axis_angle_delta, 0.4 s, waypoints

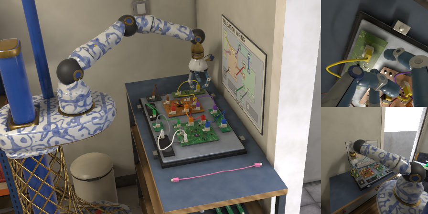R 651 133 73, 1 1 -100, -9 -100 -1, 38, tips 0 28 102, 23 13 146, -22 13 147. Base. Camera 103 -1743 1053, 16 86 -49, 97 -22 -6

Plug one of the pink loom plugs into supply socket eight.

position: 0.0 -4.9 12.5; rotation: -0.06 -0.43 0.90 10.1; gripper: 3.8; thumb: 0.0 0.0 0.0; index: 0.0 0.0 0.0; middle: 0.0 0.0 0.0
